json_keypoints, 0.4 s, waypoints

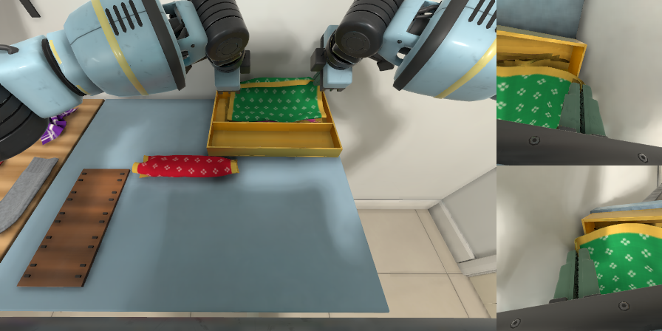R 715 -173 80, 60 1 -80, -80 0 -60, 2. L 708 41 78, 60 -1 -80, 80 2 60, 2. Base. Head 0 54. Camera 242 0 372, 58 0 -81, 0 -100 0
{"right": {"points": [644.0, -174.3, 176.1, 724.3, -173.2, 86.3, 706.7, -173.1, 73.2]}, "left": {"points": [636.5, 41.9, 174.8, 716.9, 41.5, 85.0, 699.2, 41.0, 71.9]}, "base": [0.0, 0.0, 0.000], "head": [0.002, 0.948]}

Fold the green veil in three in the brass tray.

{"right": {"points": [643.7, -174.9, 172.4, 708.0, -173.7, 70.6, 689.6, -173.6, 61.1]}, "left": {"points": [635.7, 41.1, 170.4, 700.3, 40.5, 68.8, 682.6, 40.1, 59.5]}, "base": [0.1, 0.2, 0.000]}
